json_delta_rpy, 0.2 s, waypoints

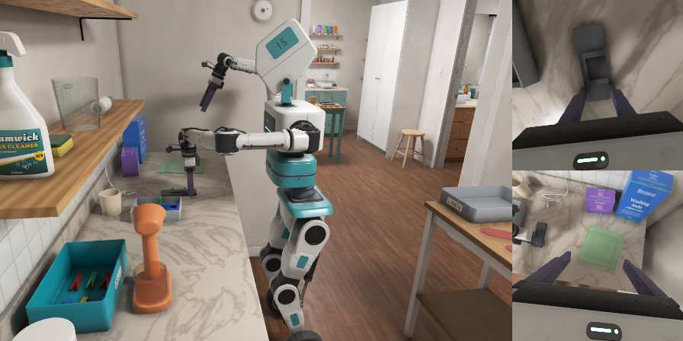R 410 -360 327, 45 0 -90, 0 -100 0, 128. L 494 -10 13, 0 0 -100, 0 -100 0, 55. Base. Camera 511 1524 666, -19 -92 -34, -98 19 2

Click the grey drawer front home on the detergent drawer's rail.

{"right": {"position": {"x": 0.1, "y": -0.1, "z": -1.0}, "grip": 0.69}, "left": {"position": {"x": 0.7, "y": -0.4, "z": 15.7}, "rotation": {"roll": -0.3, "pitch": -0.4, "yaw": 0.0}, "grip": 0.35}}
